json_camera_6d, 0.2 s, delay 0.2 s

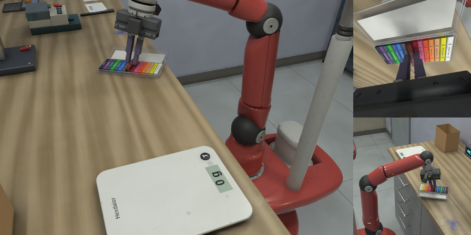R -123 -162 846, -24 87 44, 96 29 -5, 10. Camera 1312, 0 -80 -60
{"arm": {"position": [-0.123, -0.162, 0.846], "rotation": [0.170, -0.409, 0.897, 0.956, 0.288, -0.050], "gripper": 0.010}}

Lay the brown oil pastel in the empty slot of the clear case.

{"arm": {"position": [-0.128, -0.158, 0.850], "rotation": [0.192, -0.408, 0.893, 0.979, 0.137, -0.148], "gripper": 0.008}}
